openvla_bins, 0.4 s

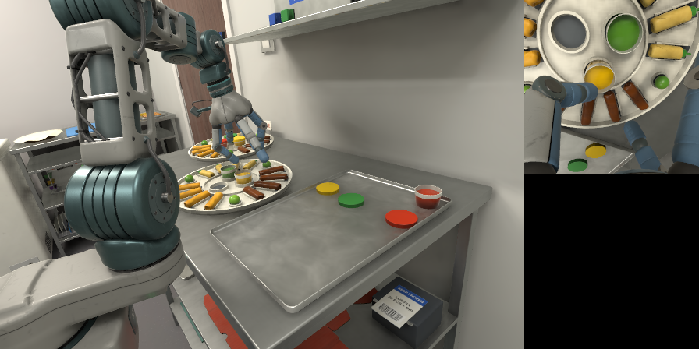R -41 -60 775, 33 84 43, 85 -46 25, 52, tips 0 -36 158, 122 0 140, 0 36 158, -123 0 139. Base. Camera 320, -14 -92 -37

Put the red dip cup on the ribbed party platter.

186 137 82 130 133 124 83 128 128 128 128 128 128 128 128 128 128 128 128 128 128 128
